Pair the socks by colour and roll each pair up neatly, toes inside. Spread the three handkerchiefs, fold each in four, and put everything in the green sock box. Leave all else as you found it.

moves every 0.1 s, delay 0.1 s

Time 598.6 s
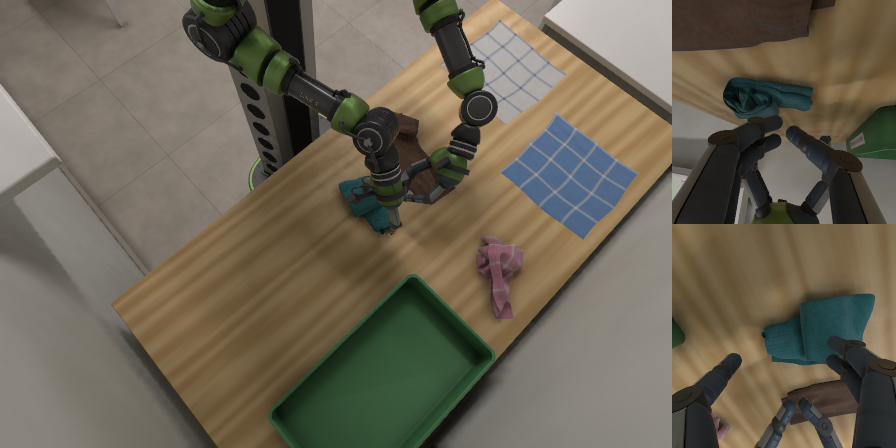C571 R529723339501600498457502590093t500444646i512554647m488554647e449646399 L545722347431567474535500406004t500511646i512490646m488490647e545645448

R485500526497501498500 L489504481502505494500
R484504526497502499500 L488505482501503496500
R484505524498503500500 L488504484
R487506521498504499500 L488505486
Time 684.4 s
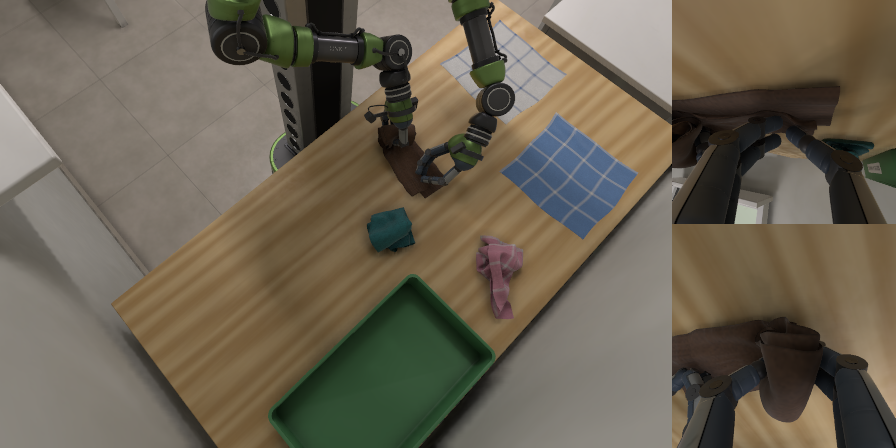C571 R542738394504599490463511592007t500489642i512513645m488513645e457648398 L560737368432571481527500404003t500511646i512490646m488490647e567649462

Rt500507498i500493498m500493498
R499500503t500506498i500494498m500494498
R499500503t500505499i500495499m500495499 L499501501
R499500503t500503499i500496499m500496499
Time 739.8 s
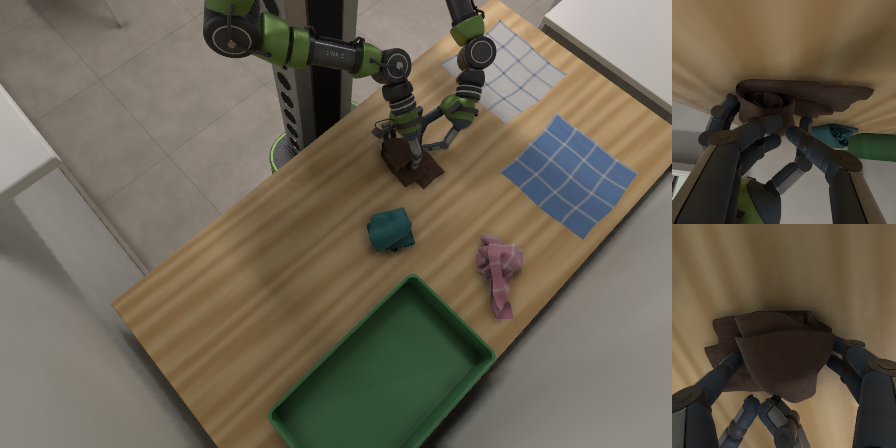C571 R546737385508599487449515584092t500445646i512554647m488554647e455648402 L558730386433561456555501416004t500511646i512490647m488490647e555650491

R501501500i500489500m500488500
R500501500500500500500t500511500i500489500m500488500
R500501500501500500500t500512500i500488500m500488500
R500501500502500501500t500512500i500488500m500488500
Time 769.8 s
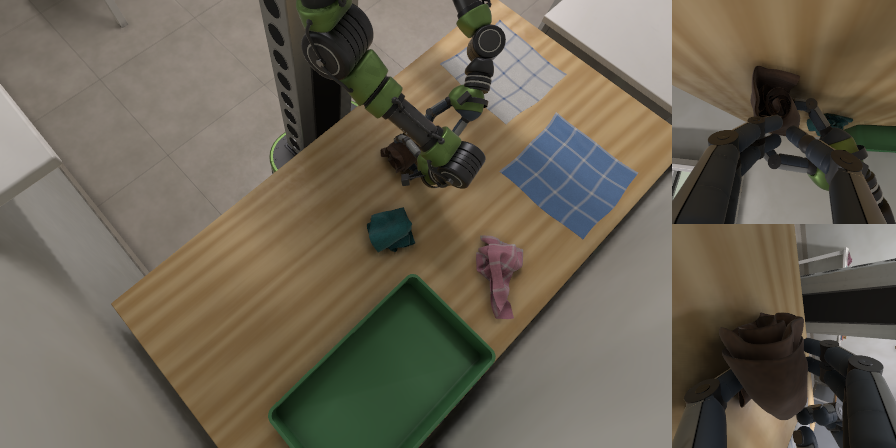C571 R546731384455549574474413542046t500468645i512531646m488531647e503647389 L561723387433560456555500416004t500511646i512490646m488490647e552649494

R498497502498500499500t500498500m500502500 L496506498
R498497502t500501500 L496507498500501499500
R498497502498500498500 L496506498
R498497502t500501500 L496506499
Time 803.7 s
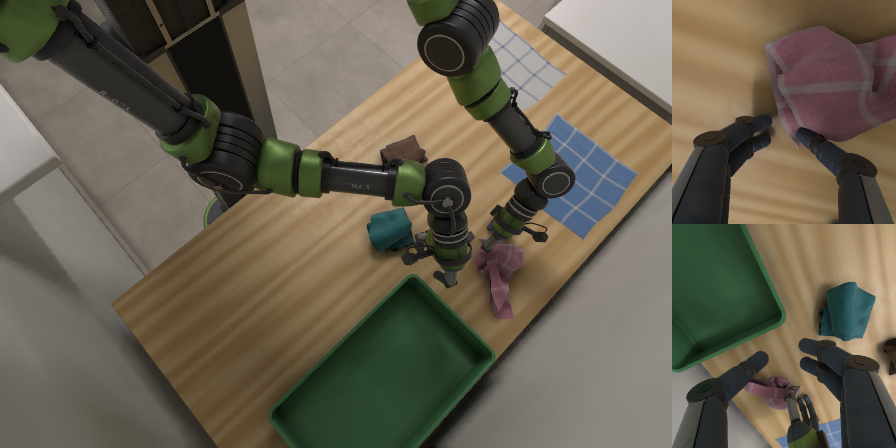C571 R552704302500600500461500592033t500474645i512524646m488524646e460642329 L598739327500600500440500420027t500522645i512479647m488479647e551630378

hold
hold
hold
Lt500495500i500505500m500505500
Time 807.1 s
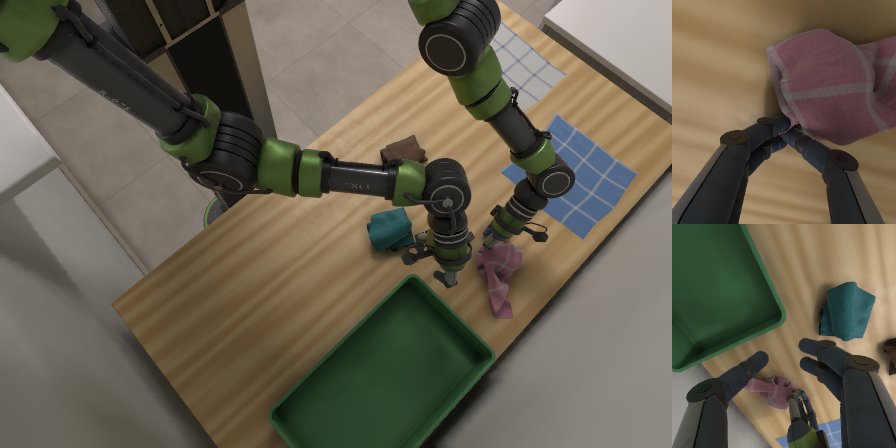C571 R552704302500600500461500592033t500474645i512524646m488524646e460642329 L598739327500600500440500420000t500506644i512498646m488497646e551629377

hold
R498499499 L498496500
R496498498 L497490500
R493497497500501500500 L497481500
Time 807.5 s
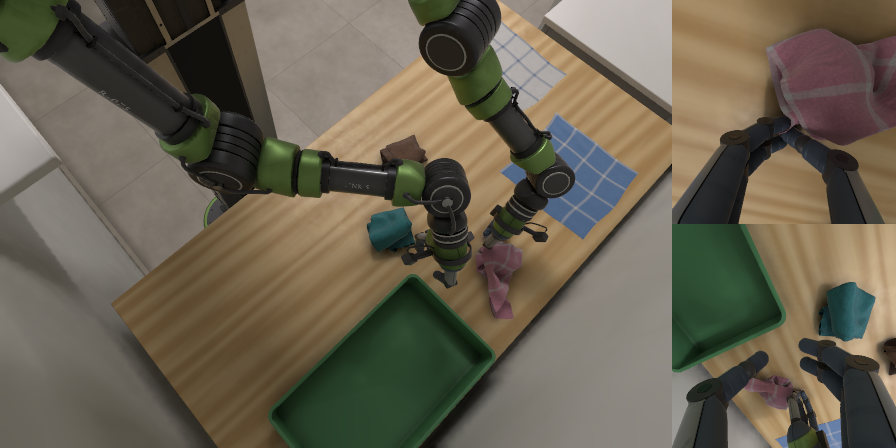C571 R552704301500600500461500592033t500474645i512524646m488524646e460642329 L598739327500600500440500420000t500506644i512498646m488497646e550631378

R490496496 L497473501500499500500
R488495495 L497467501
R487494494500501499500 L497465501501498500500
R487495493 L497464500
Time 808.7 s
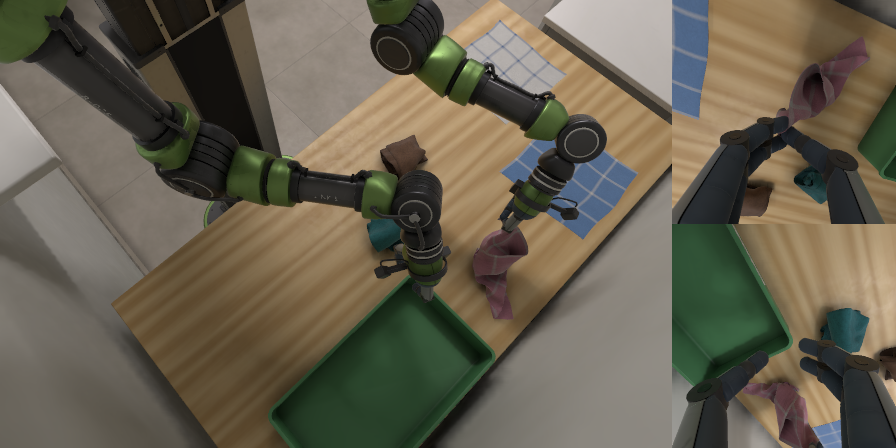C571 R540699294502600501465500594033t500474645i512524646m488524646e449646328 L597706327501600495445496417000t500506644i512498646m488497646e533643389

R479494486501502497500 L496464500493496499500
R479494486501502497500 L495464499493496499500
R478494485501502497500 L495464499493496499500
R478495485501502497500 L495464499492497499500
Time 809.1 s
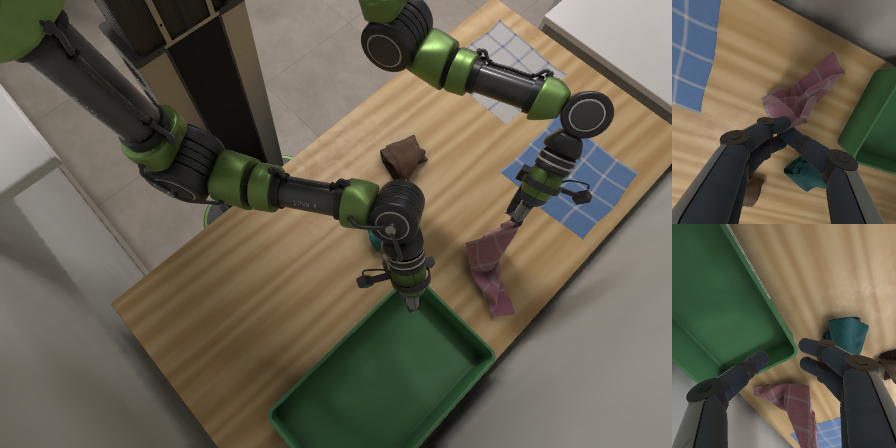C571 R533698289506600502467500594033t500474645i512524646m488524646e442648328 L596694326502599487449490415000t500506644i512498646m488497646e529645392

R478495484501502497500 L495464499492497499500
R478495485501502497500 L495464498492496499500
R479494485501502497500 L494465498492496499500
R479495485501502497500 L494466498493496499500
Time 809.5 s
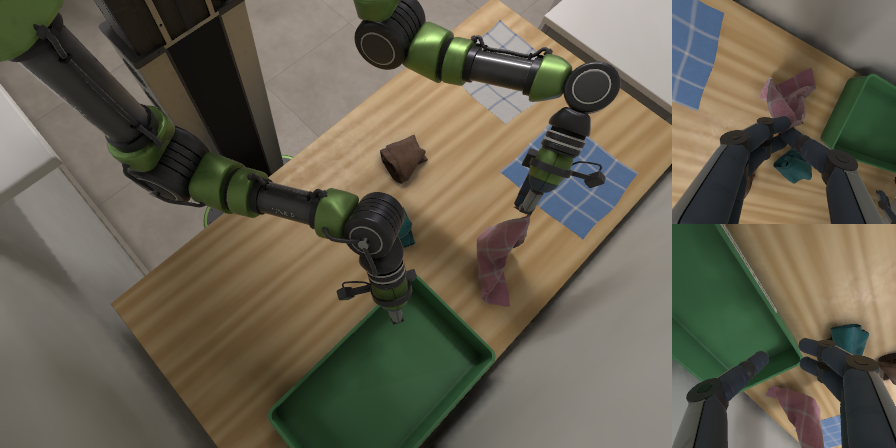C571 R526696284509600503469500595033t500474645i512524646m488524646e436649329 L594682325504597478452482414000t500505644i512498646m488497646e526646395

R480495486501502497500 L493467498492496499500
R481496487 L493467497492496499500
R483496488501502497500 L492468497492497499500
R483497489501502496500 L492467496492497499500
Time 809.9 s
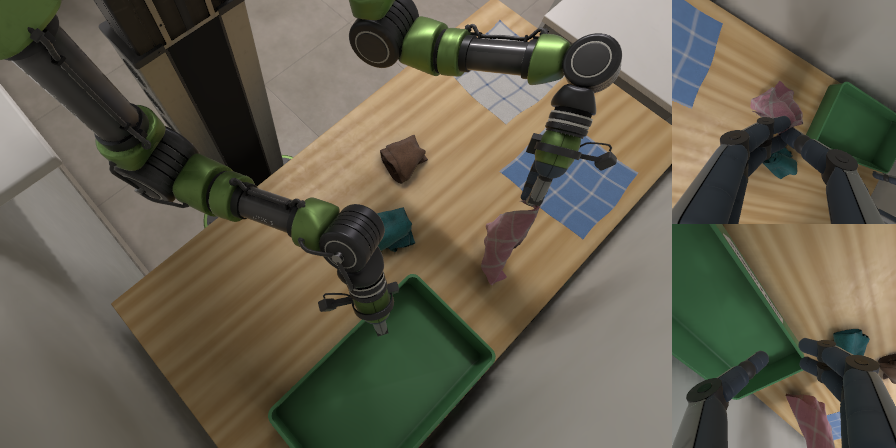C571 R519694279513599504472499596033t500474645i512524646m488524646e429650330 L592669324507594468457474414000t500505644i512498646m488497646e523647397

R484497489501502495500 L490467496492498500500
R484497490501502495500 L489466494491498501500
R485497490501502495500 L487465493491499501500
R485497490501502495500 L485465491491498501500
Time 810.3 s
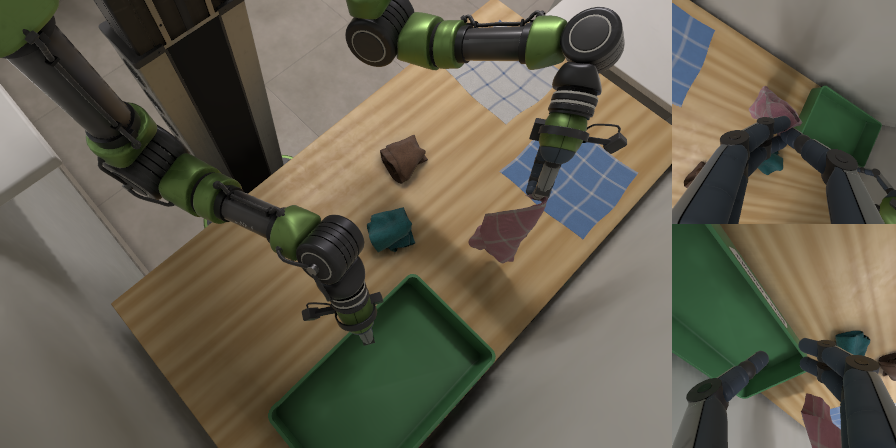C571 R515693275518598505474500596033t500474645i512524646m488524646e426651331 L589660322507591460459466415000t500505644i512498646m488497646e522648398

R485497490501502495500 L483465490491498500500
R486497490502502495500 L481465489491498500500
R486497491502502495500 L480466489491499500500
R487498491502502495500 L480468488491499501500
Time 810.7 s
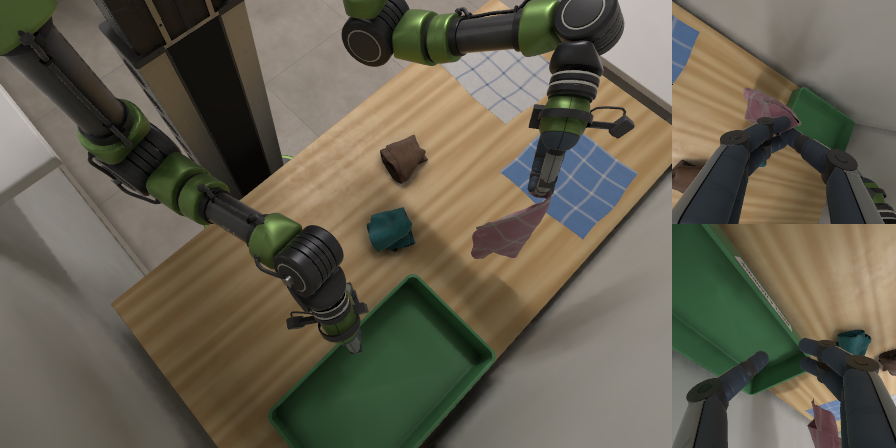C571 R510692272525597507476499597033t500474645i512524646m488524646e421651333 L583646318508586450461457419000t500505644i512498646m488497646e520648398

R487498491501502495500 L479470487491498501500t500478487
R487498492501502495500 L478473487492498501500
R487498492501502495500 L478476487492498500500
R487498493501502494500 L477480487491498500500
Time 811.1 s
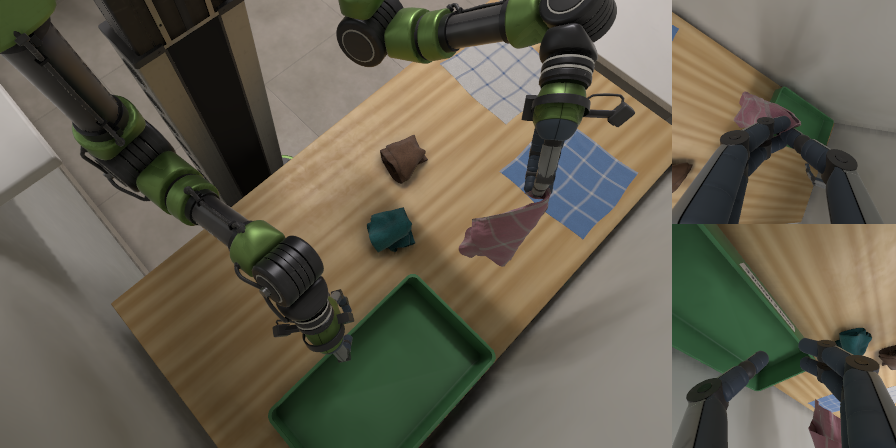C571 R506692269531595508478499598033t500474645i512524646m488524646e418651335 L576637313509581442463449423000t500505644i512498646m488497646e518649398

R487499493501502494500 L477484486491499500500
R487499494501502494500 L476488486492499501500
R488499493501502495500 L476492486493499501500
R488500494501502495500 L476494486494499502500
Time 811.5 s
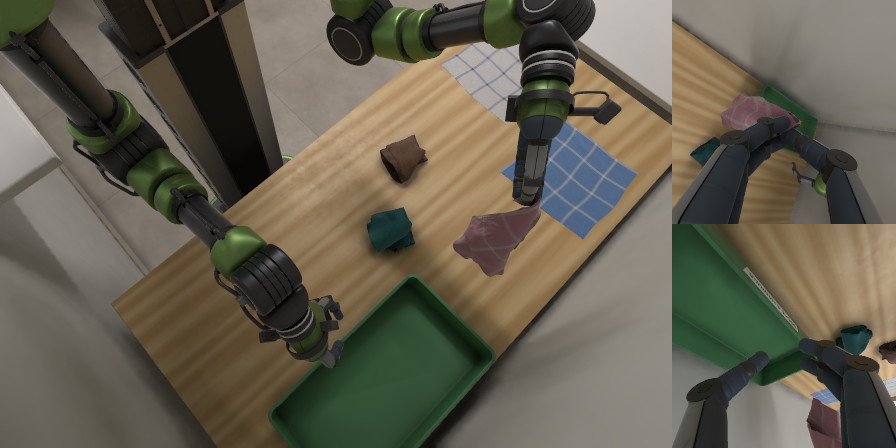C571 R502692266537593508480499598033t500474645i512524646m488524646e416651337 L569632309509576436464442427000t500505644i512498646m488497646e514649400

R488500494501502495500 L475496486495500502500
R488500495501502495500 L474496485496500502500
R489499495501502495500 L473497485496500502500
R489500495501502494500 L472497484496500502500
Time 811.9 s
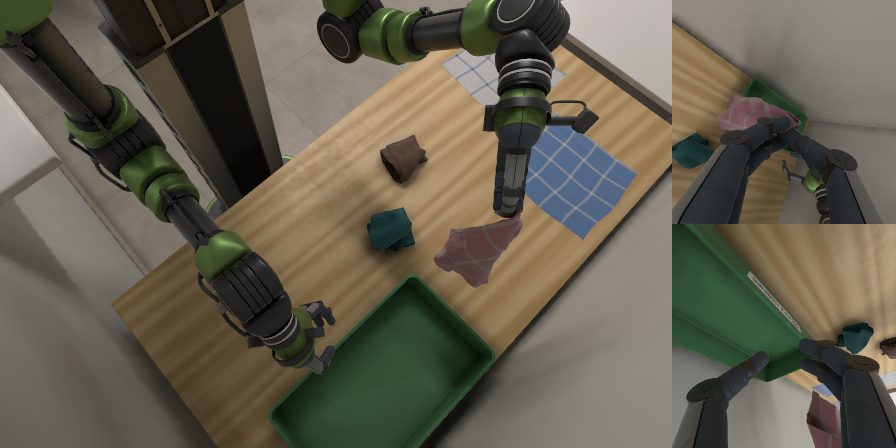C571 R499692264542590509482499598033t500474645i512524646m488524646e414651340 L561631304508572432466437430000t500505644i512498646m488497646e510650401

R489500495501502494500 L471497484496500502500
R489500495501502494500 L469497483496500501500
R489499495501502495500 L468498483496500501500
R489500496501502495500 L468498482496500502500
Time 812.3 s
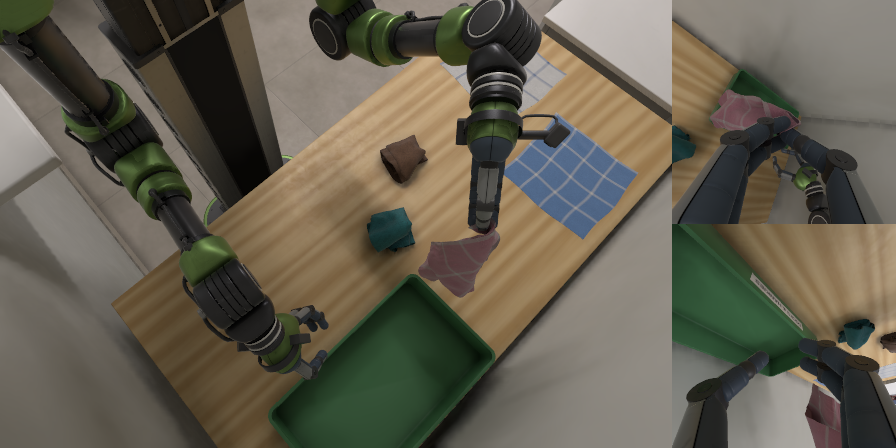C571 R495692262548587509485498599033t500474645i512524646m488524646e413650343 L551630298507570428467434433000t500505644i512498646m488497646e506651403

R489500497501502495500 L467498482496501502500
R490500497501502495500 L468499483496501502500
R491499497501502495500 L470499484496500501500
R492499498500502496500 L474499487497500501500
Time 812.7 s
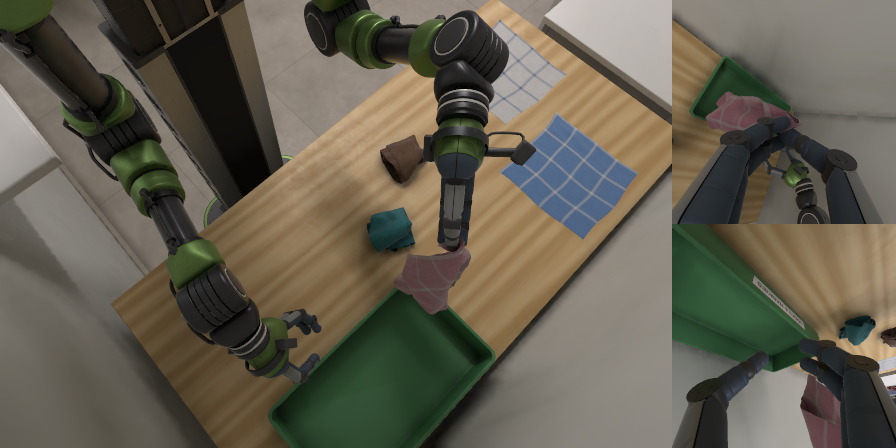C571 R492692261554584509487498599033t500474645i512524646m488524646e412650345 L540630291505567426468430436000t500504644i512498646m488497646e503651405

R494500499500502497500 L480499490497500501500
R497500500500501498500 L487499494
hold
hold
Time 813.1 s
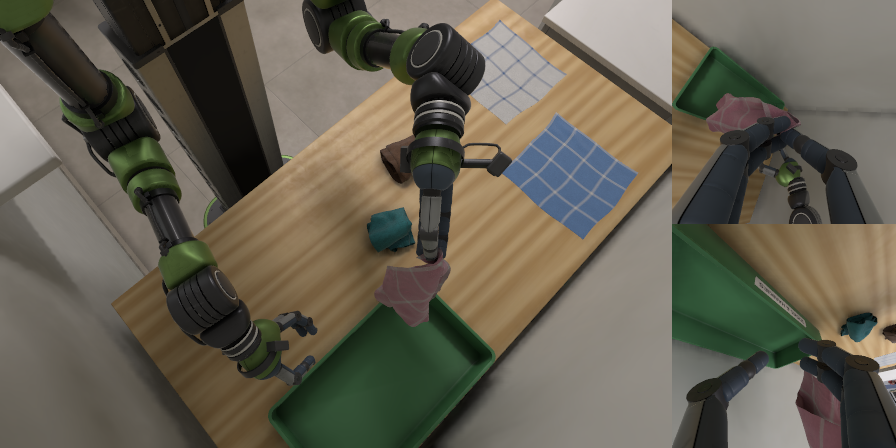C571 R490692260557582508489498599033t500474645i512524646m488524646e412650347 L534629288504564424469428438000t500504644i512498646m488497646e502651406

R499499501
hold
hold
hold
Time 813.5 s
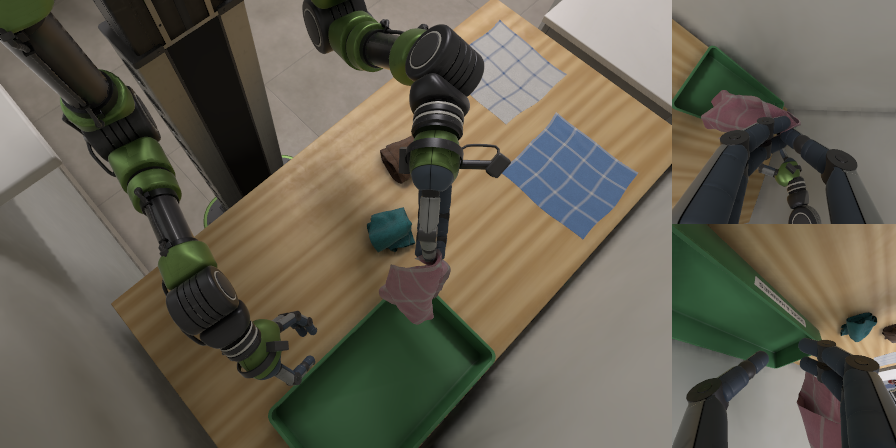C571 R490692260557582508489498599033t500474645i512524646m488524646e412650347 L534630287504564424469428438000t500504644i512498646m488497646e502651406

hold
R500500502
hold
hold
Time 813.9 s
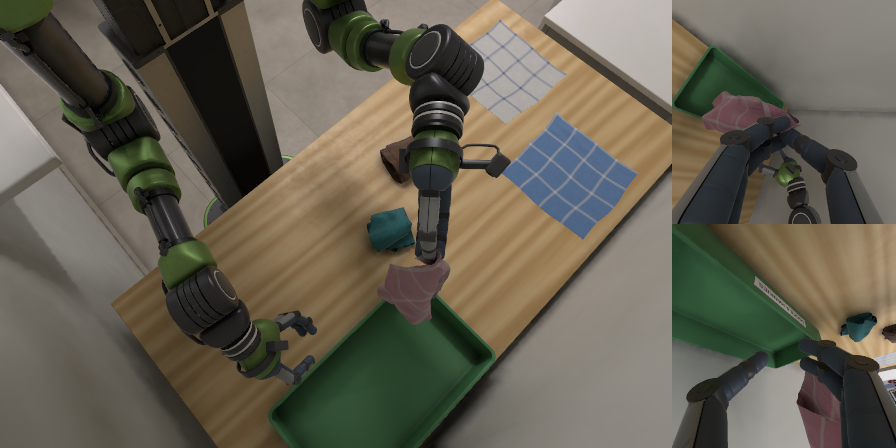C571 R490692260557582508489498599033t500474645i512524646m488524646e412650347 L534629287504564424469428438000t500504644i512498646m488497646e502651406

hold
hold
hold
B496499500
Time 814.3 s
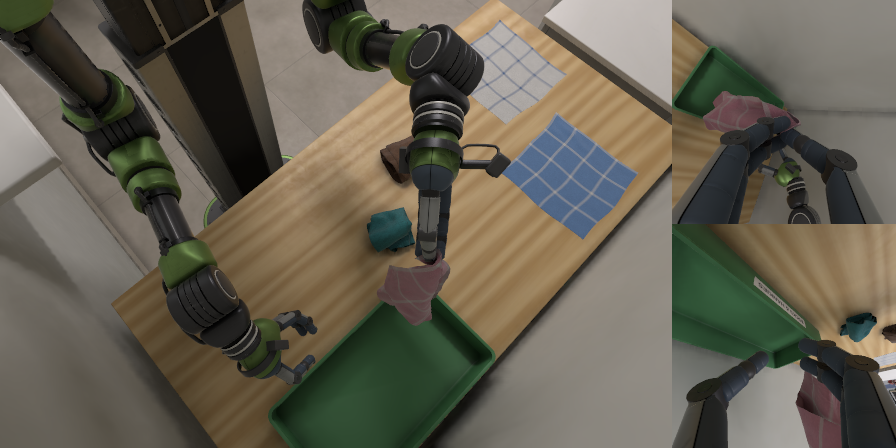C571 R490692260557582508489498599033t500474645i512524646m488524646e412650347 L534629287504564424469428438000t500504644i512498646m488497646e502651406

B485495500
B470491500
B456487500
B448485499
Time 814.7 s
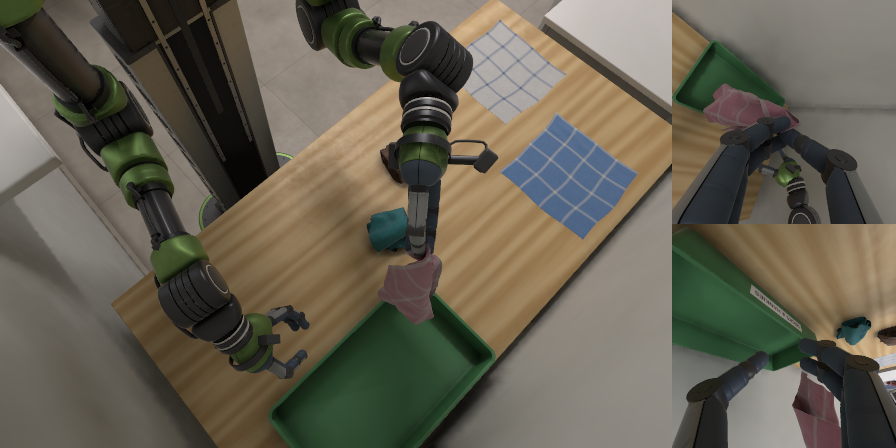C571 R482692265556582508488498599033t500474645i512524646m488524646e402650353 L526630292504565424470428438000t500504644i512498646m488497646e492651413

B447484499
B454486500
B466489500
B482494500
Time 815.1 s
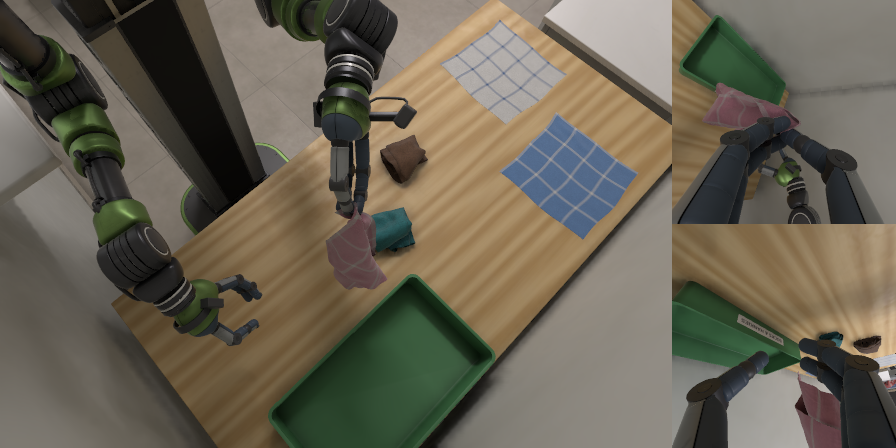C571 R463691277557582508489499599033t500474645i512524646m488524646e387650362 L505628304504564423469428438000t500504644i512498646m488497646e478651421

L509504495501500501500
hold
hold
hold
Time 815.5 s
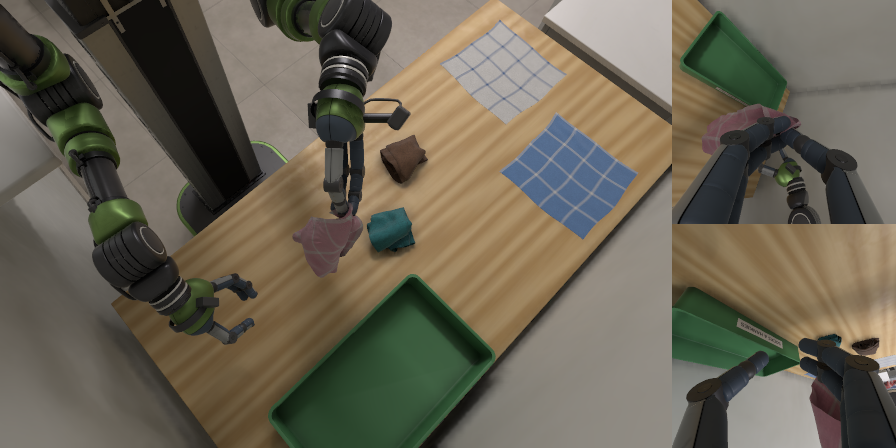C571 R463692276557582508489498599033t500474645i512524646m488524646e384650363 L507630303504565424469428437000t500504644i512498646m488497646e474651422

hold
hold
L498499502
hold
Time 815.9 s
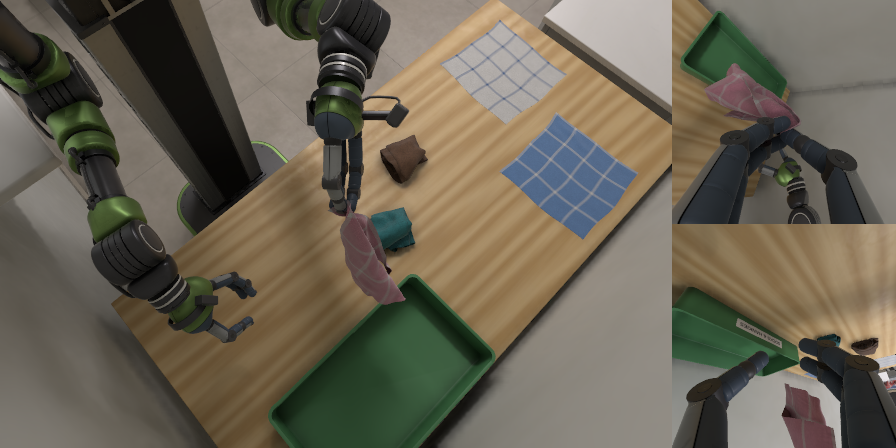C571 R461692277557582508489498599033t500474645i512524646m488524646e383650364 L505629304504565424469428438000t500504644i512498646m488497646e474651423

hold
hold
hold
hold
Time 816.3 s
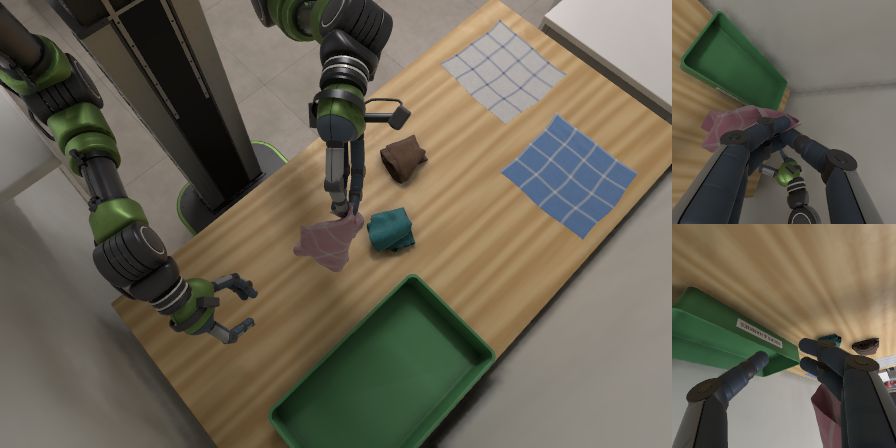C571 R462692277557582508489498599033t500474645i512524646m488524646e383650364 L506630303504565424469428437000t500504644i512498646m488497646e474651422

hold
hold
hold
hold
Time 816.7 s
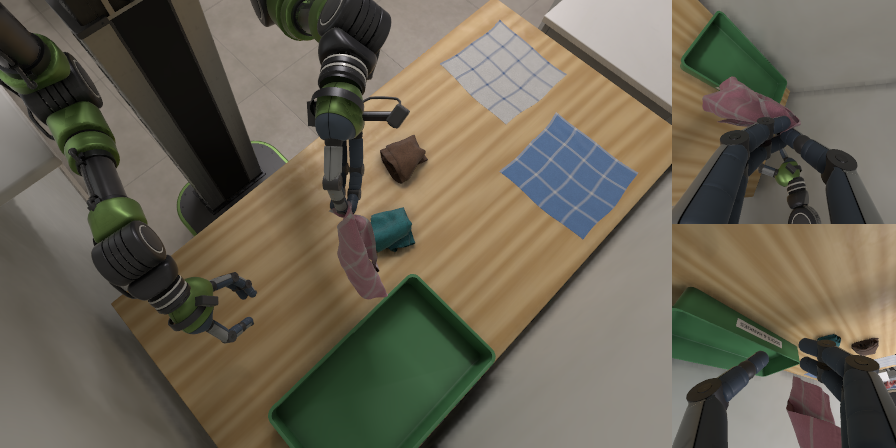C571 R462692277557582508489498599033t500474645i512524646m488524646e383650364 L505629304504565424469428437000t500504644i512498646m488497646e474651422

hold
hold
hold
hold
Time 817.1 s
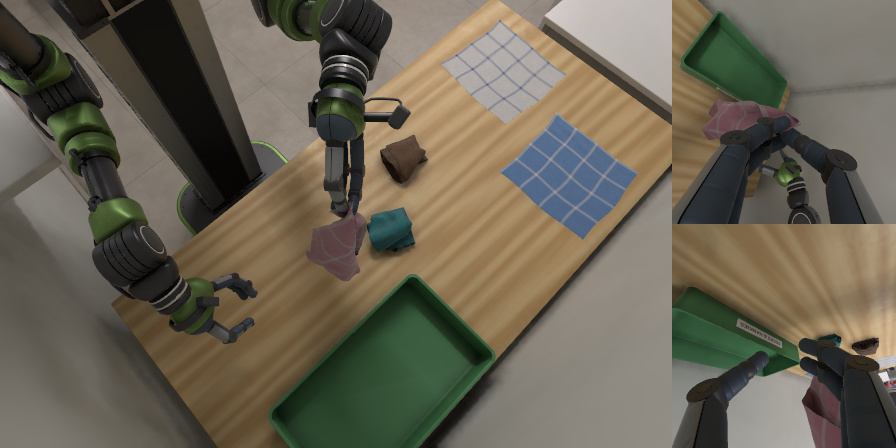C571 R462692277557582508489498599033t500474645i512524646m488524646e383650364 L505630304504565424469428437000t500504644i512498646m488497646e474651422

hold
hold
hold
hold
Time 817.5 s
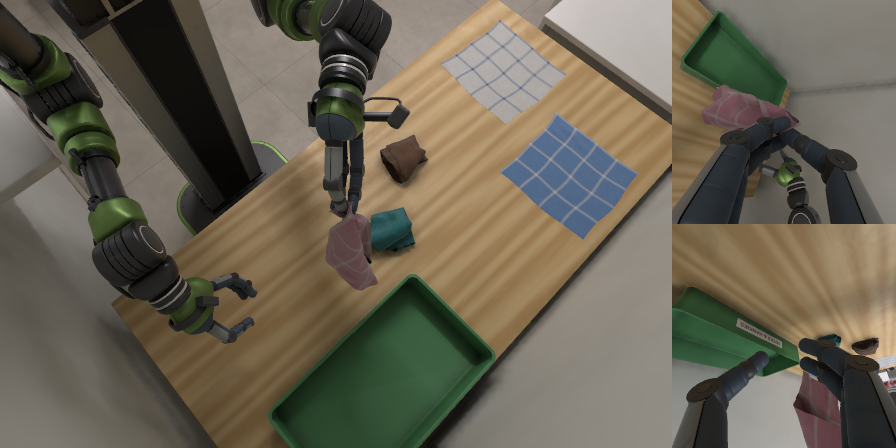C571 R462692277557582508489498599033t500474645i512524646m488524646e383650364 L505630304504565424469428437000t500504644i512498646m488497646e474651422

hold
hold
hold
hold
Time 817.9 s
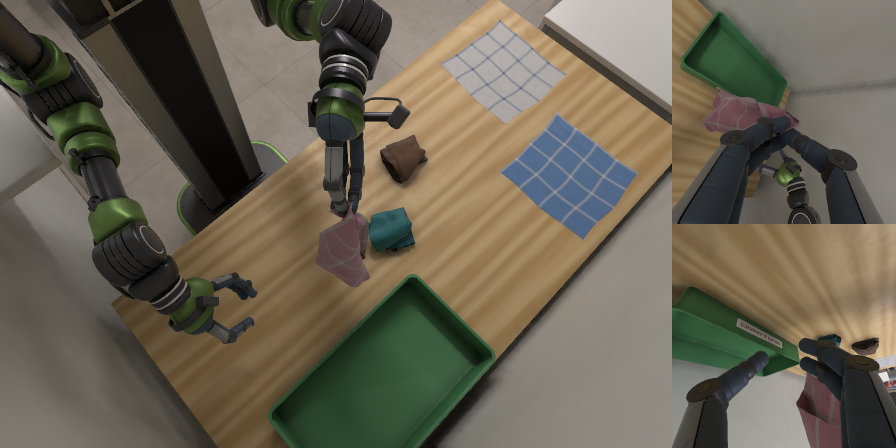C571 R462692277557582508489498599033t500474645i512524646m488524646e383650364 L505630304504565424469428437000t500504644i512498646m488497646e474651422

hold
hold
hold
hold
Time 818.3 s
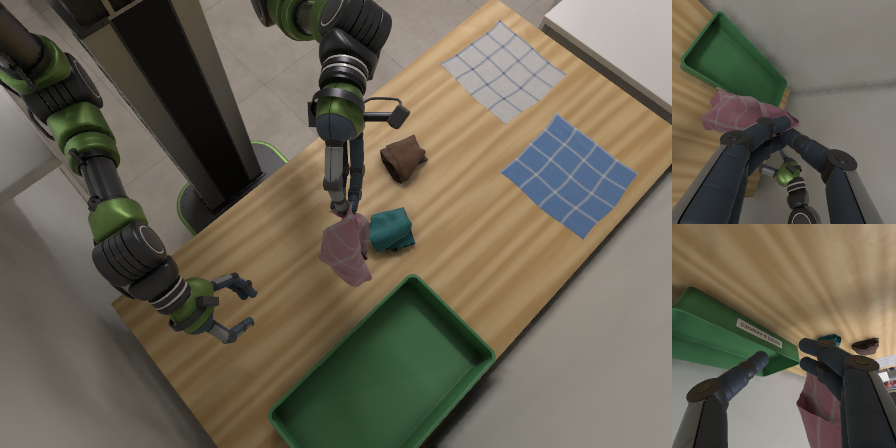C571 R462692277557582508489498599033t500474645i512524646m488524646e383650364 L505630304504565424469428437000t500504644i512498646m488497646e474651422

hold
hold
hold
hold
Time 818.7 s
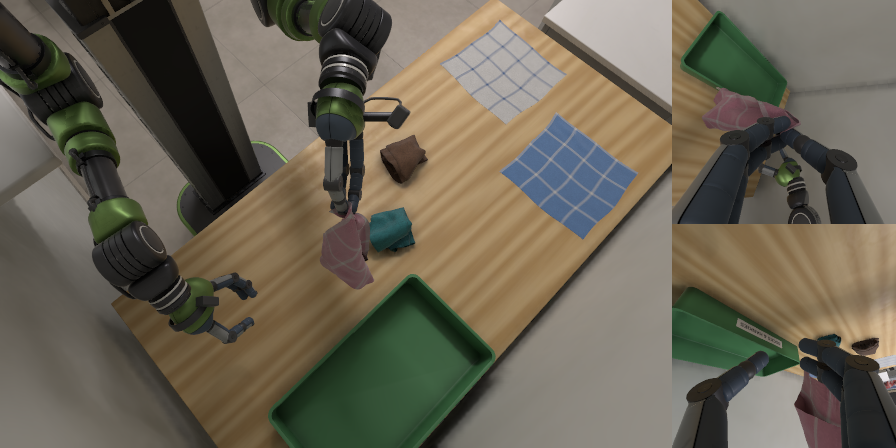C571 R462692277557582508489498599033t500474645i512524646m488524646e383650364 L505630304504565424469428437000t500504644i512498646m488497646e474651422

hold
hold
hold
hold
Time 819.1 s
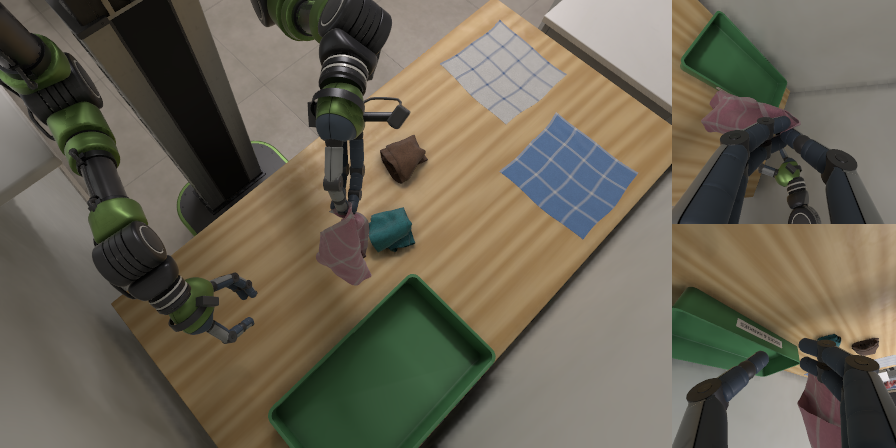C571 R462692277557582508489498599033t500474645i512524646m488524646e383650364 L505630304504565424469428437000t500504644i512498646m488497646e474651422

hold
hold
hold
hold
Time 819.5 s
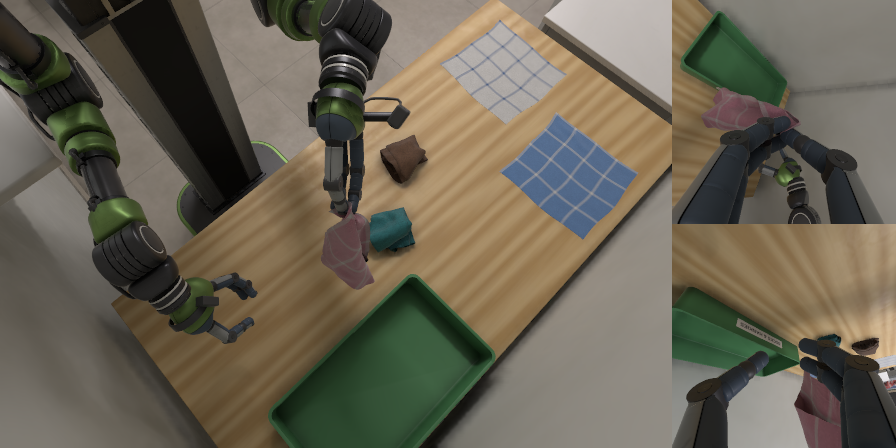C571 R462692277557582508489498599033t500474645i512524646m488524646e383650364 L505630304504565424469428437000t500504644i512498646m488497646e474651422

hold
hold
hold
hold
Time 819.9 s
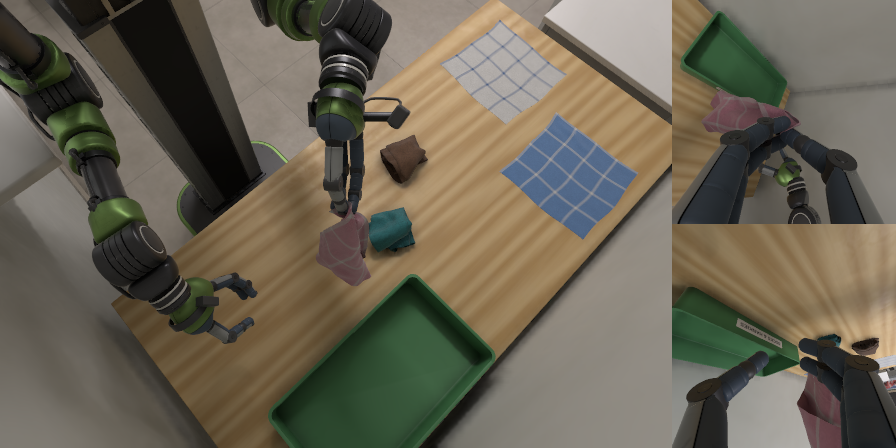C571 R462692277557582508489498599033t500474645i512524646m488524646e383650364 L505630304504565424469428437000t500504644i512498646m488497646e474651422

hold
hold
hold
hold
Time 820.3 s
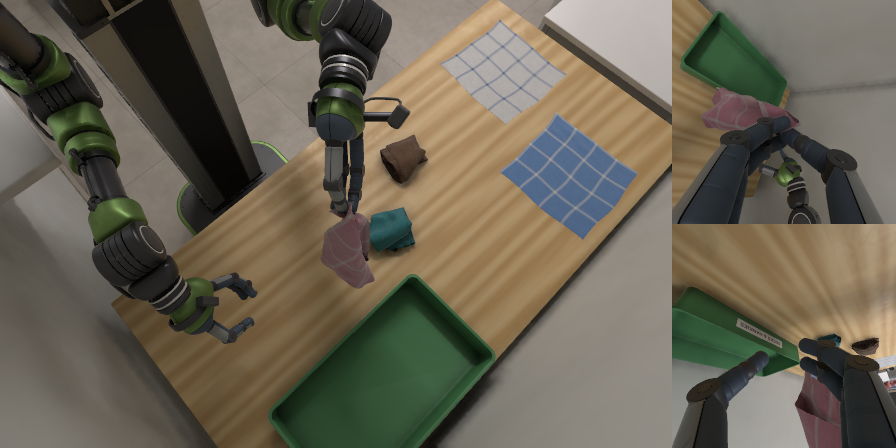C571 R462692277557582508489498599033t500474645i512524646m488524646e383650364 L505630304504565424469428437000t500504644i512498646m488497646e474651422

hold
hold
hold
hold
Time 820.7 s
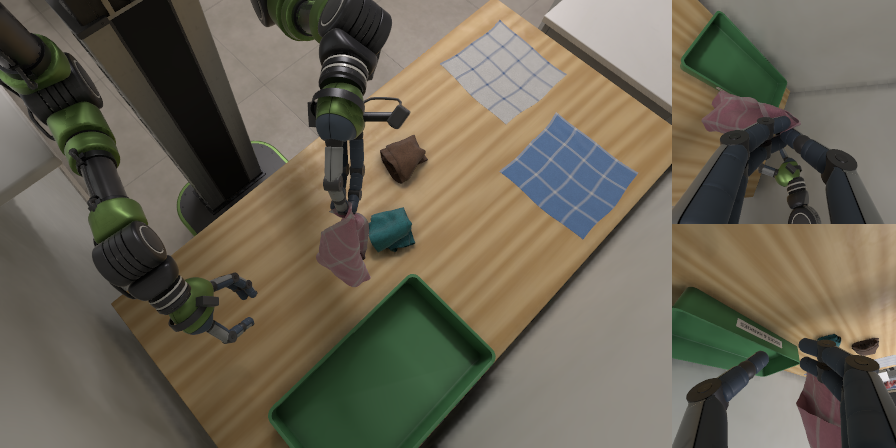C571 R462692277557582508489498599033t500474645i512524646m488524646e383650364 L505630304504565424469428437000t500504644i512498646m488497646e474651422

hold
hold
hold
hold
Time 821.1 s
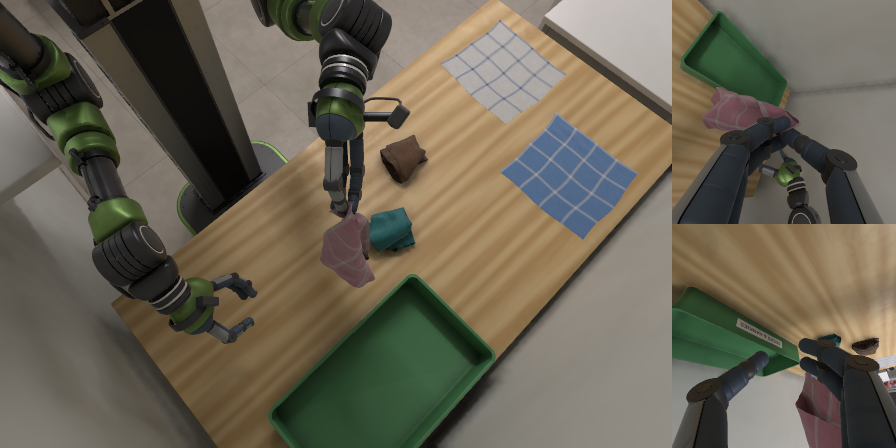C571 R462692277557582508489498599033t500474645i512524646m488524646e383650364 L505630304504565424469428437000t500504644i512498646m488497646e474651422

hold
hold
hold
R503500509502501501500t500498500i500502500m500502500
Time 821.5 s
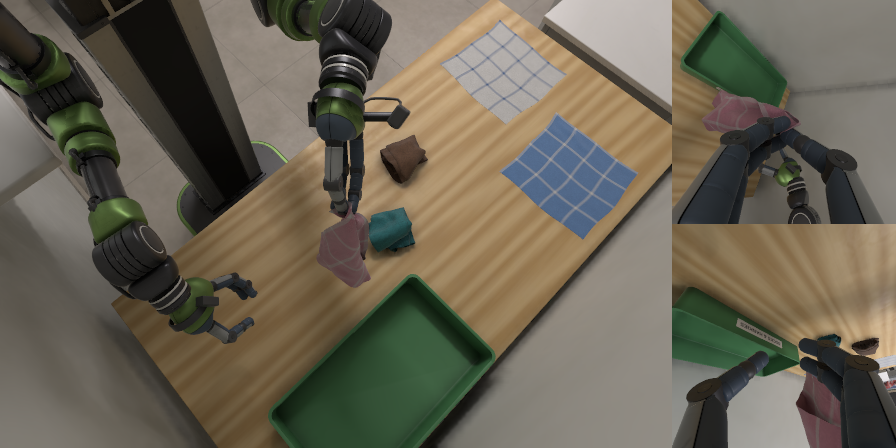C571 R462692277557582508489498599033t500474645i512524646m488524646e383650364 L505630304504565424469428437000t500504644i512498646m488497646e474651422

R507500519504503502500t500492500i500509500m500509500
R511501533506505503500t500492500m500508500
R513500542507508504500
R514497550506513504500
